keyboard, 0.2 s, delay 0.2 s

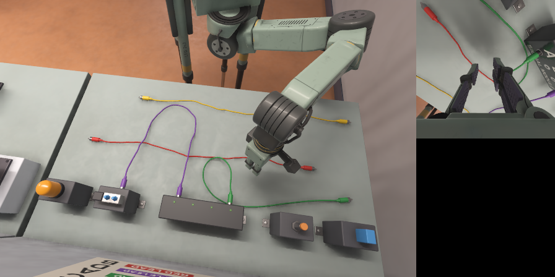R 136 571 157, 6 100 -7, -73 0 -68, 30. Base. Camera 677, -1 93 38, 100 1 0

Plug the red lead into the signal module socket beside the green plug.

> d37 f2 w3 q8
